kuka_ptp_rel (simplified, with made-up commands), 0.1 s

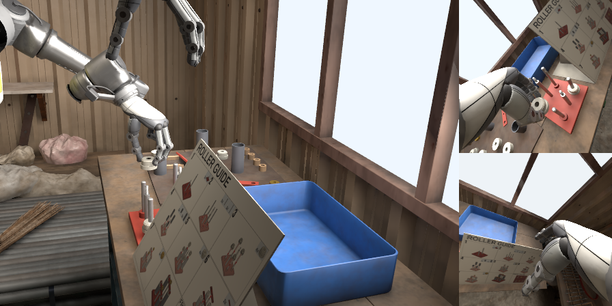R joints 66 82 -29 97 -101 91 -147, 596 -373 470, 0 0 -100, 100 -7 0, 104, tips 9 -10 133, 25 112 135, 7 113 135, -11 113 131. L joints 51 28 -65 129 24 -101 76, 520 -12 168, 1 0 -100, -97 25 -1, 28, tips 15 -27 134, 25 -71 135, 7 -71 136, -11 -47 60. Torso joints 782. Base. Camera 715 -1089 569, 0 94 -33, 100 1 4

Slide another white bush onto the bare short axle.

L: PTP_REL {A1 -0.49, A2 -0.29, A3 -0.89, A4 -0.68, A5 -0.75, A6 1.04, A7 -0.45}
L: GRIP(12.7)
